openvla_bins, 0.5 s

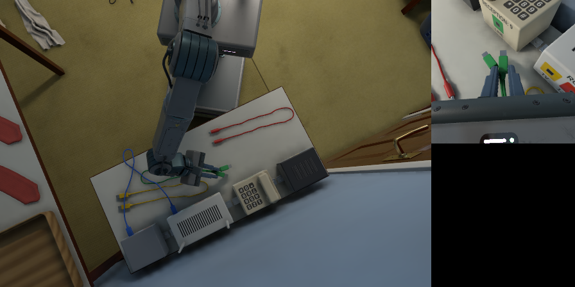R -4 101 1020, 73 22 65, -19 97 -12, 15. Camera 1938, 0 -12 -99

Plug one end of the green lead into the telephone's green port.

158 109 124 128 137 202 1
